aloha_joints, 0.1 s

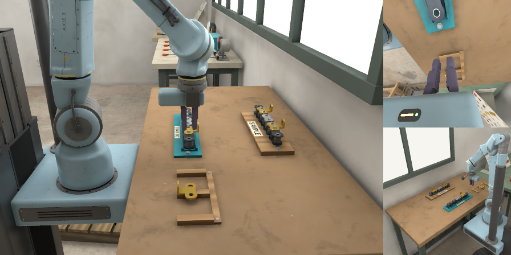R joints -13 0 -27 134 -14 54 61, 351 -76 108, 0 0 -100, 100 0 0, 13. Torso joints 461. Camera 316 -816 422, 4 92 -40, 100 -5 0
[-0.218, 0.008, -0.475, 2.333, -0.245, 0.934, 1.064, 0.18, 0.461]

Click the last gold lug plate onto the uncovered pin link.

[-0.114, 0.035, -0.557, 2.321, -0.221, 0.920, 0.868, 0.18, 0.461]
